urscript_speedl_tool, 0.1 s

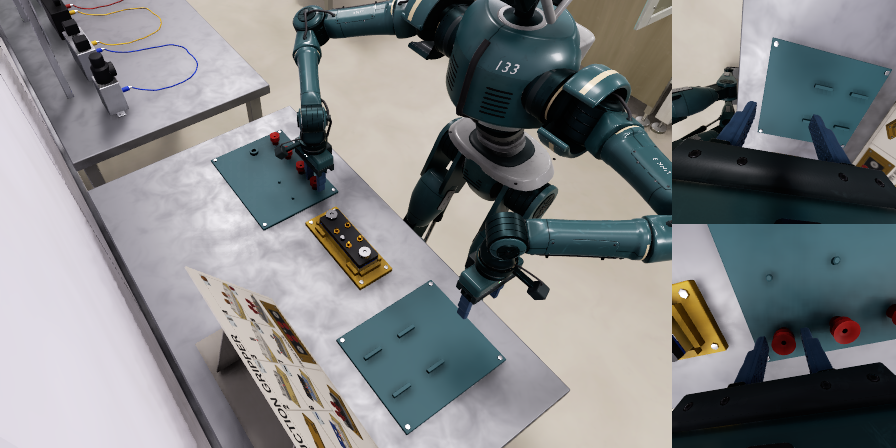R -54 1000 943, 0 100 0, -57 0 82, 42. L 273 868 502, 0 100 0, -82 0 -57, 69. Base. Camera 1035, 0 78 62, 100 0 0

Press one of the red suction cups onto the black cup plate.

speedl(in_tool([0.000, 0.000, 0.000, 0.00, 0.00, 0.00]), a=5) # right
rq_move(216) # right
speedl(in_tool([0.000, 0.000, 0.000, 0.00, 0.00, 0.00]), a=5) # left
rq_move(96) # left
set_base([0.000, 0.000, 0.00])
